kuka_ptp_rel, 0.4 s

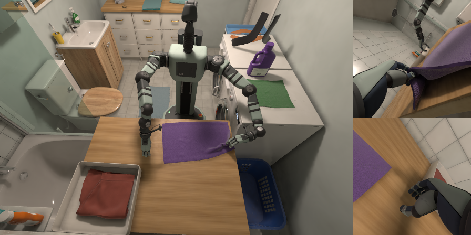R joints 105 11 52 46 45 -14 -49, 706 -163 872, -6 -2 -100, 99 10 -6, 35, tips 13 16 105, 17 63 105, 3 64 105, -11 64 102. L joints 76 55 67 47 -38 -65 -77, 589 336 854, 29 -58 -76, -35 67 -65, 0, tips 19 -56 98, 17 -65 105, 4 -37 101, -11 -53 102. Torso joints 650. Base. Camera 1110 62 1821, -58 -8 -81, -13 99 0

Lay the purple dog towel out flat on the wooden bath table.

L: PTP_REL {A1 -0.24, A2 -1.39, A3 0.72, A4 -2.50, A5 1.04, A6 -1.21, A7 -0.05}
